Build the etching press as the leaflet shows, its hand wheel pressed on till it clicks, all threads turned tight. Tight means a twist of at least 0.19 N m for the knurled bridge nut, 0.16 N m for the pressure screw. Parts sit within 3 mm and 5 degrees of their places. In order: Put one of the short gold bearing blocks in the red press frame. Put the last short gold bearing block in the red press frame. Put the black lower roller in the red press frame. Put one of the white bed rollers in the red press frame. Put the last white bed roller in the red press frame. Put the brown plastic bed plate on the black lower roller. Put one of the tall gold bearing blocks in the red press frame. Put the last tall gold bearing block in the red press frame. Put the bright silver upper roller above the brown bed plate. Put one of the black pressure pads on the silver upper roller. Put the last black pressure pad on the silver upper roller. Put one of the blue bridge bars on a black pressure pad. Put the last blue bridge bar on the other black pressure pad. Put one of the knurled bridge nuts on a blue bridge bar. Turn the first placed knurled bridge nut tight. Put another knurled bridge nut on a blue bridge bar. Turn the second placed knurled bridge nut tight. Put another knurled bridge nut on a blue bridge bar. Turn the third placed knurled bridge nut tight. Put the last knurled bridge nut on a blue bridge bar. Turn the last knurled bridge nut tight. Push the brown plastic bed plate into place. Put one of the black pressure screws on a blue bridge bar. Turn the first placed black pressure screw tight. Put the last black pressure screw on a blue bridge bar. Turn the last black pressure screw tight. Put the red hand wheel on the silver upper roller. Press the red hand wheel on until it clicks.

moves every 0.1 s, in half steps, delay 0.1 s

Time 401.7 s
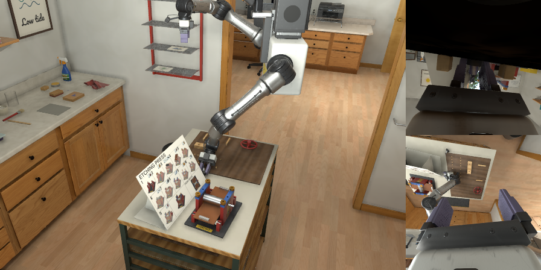C531 R479631731500600500505500600094e530600792 L506796642472558424594500465029e530707627

L516458502519504488500
L524474504527506484500e489460447
L526494505529508483500
L527504508530508481500
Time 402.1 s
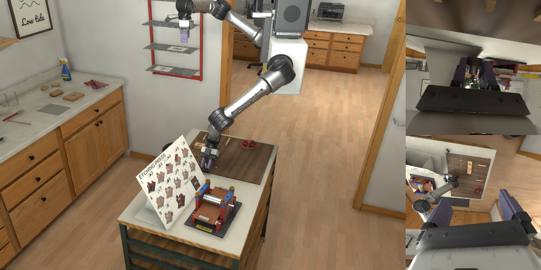C531 R478631730500600500505500600094e530600792 L510789642475571434592497462029e527699617

L528504506530508481500
L527502508532508482500
L529504508532508482500
L529502508532508482500
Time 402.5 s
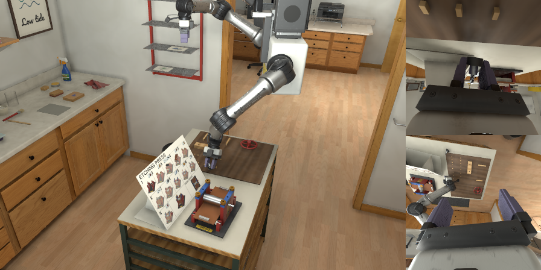C531 R479631730500600500505500600094e530600792 L516790644482587454589495455029e529695607

L529502508532508482500
L530500506530508481500
L530500506531508479500
L529500508532508482500
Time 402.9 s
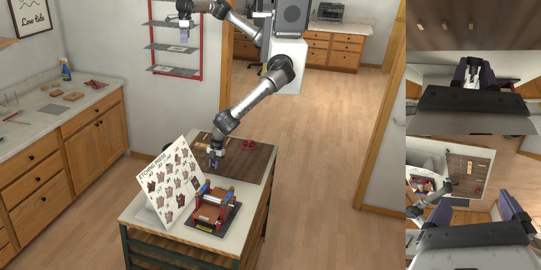C531 R479631730500600500505500600094e530600792 L522790645493597476586493449029e532691598

L527500508532508482500
L530500506532508482500
L529498508532508482500
L531498507530508481500
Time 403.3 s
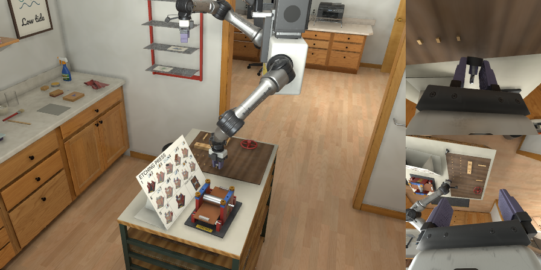C531 R478631730500600500505500600094e530600792 L528790647505600499582495443029e536689590

L530498506530508481500
L530500506532508482500e505488485
L528506506530508481500e505496491
L520524505522506487500e505512504
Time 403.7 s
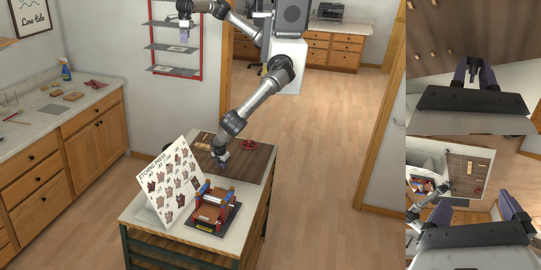C531 R478631730500600500505500600094e530600792 L535790649520596521578498437029e539686585

L511542504513504494500
L505540504505502498500
L502526501501500498513
L501512498
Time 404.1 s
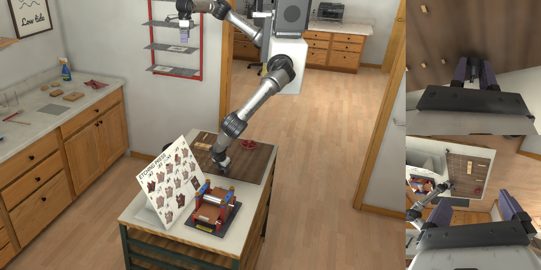C531 R479631731500600500505500600094e530600792 L537798649525593528576499435029e540690588

hold
hold
hold
hold
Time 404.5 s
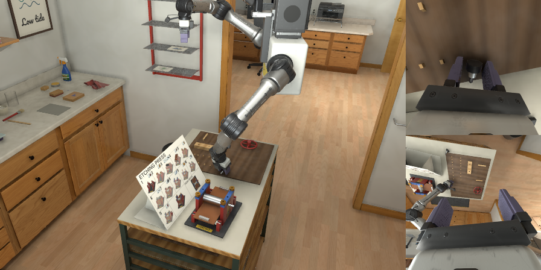C531 R478631730500600500505500600094e530600792 L537799649525593528576499435042e540691588

hold
hold
L500482500
L500464500499500504508
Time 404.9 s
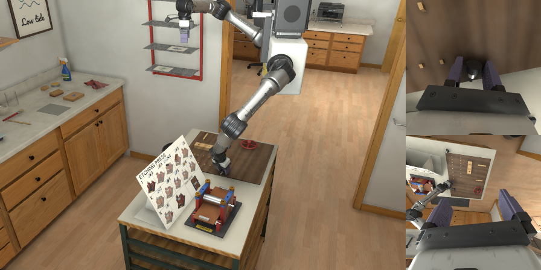C531 R479631731500600500505500600094e530600792 L537798649525593528576499435042e540691588

L499458497488500509500
L499462497479500516500
L498474499475500523500
L499486497472500524500e496502505
